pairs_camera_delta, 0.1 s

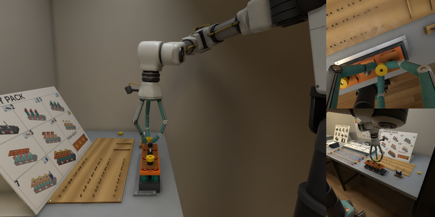R -51 109 631, -5 98 21, 73 -11 67, 19, tips 0 -15 199, 15 9 199, -13 9 199. Base. Camera 351, 5 -98 -21

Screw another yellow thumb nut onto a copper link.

position x=+25 y=+9 z=-36 rotation rx=+0.0 ry=-10.3 rz=-2.1 grip=-15 thumb thumb_x=+0 thumb_y=+10 thumb_z=-3 index index_x=-17 index_y=-9 index_z=-7 middle middle_x=+15 middle_y=-7 middle_z=-6 | base forward=+0 left=+0 turn_left=+0.0
